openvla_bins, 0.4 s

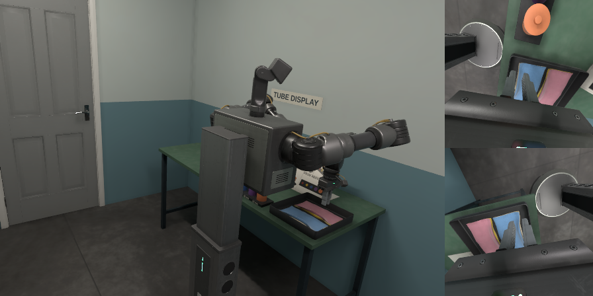R 487 255 1440, -7 95 30, -80 12 -58, 15. L 299 167 1678, -7 95 30, 80 -13 59, 15. Base. Camera 1636, 7 -95 -30

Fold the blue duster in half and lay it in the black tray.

147 116 94 127 126 127 36 107 97 143 128 128 128 34 128 128 128
